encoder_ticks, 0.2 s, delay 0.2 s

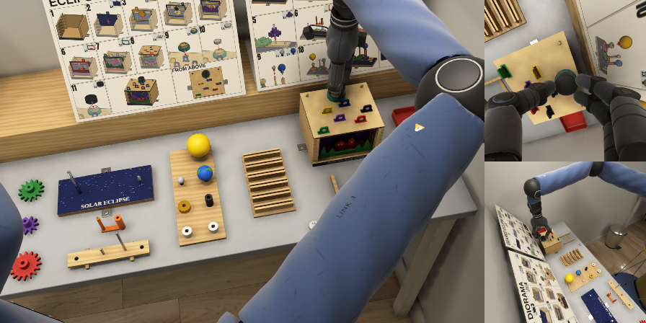R joints 106 21 -108 71 -84 18 128, 931 -139 157, -1 0 -100, 98 19 -1, 29, tips 0 -27 176, 15 25 178, -15 25 178. Torso joints 555. Base. Camera 52 -385 1096, 50 30 -81, 44 -90 -6
3257,2285,818,2856,1094,2256,3502,29,0,-27,176,15,25,178,-15,25,178,555,0,0,2048

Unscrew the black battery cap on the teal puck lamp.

3254,2286,826,2857,1091,2249,3878,29,0,-26,177,15,25,178,-15,25,178,554,0,0,2048
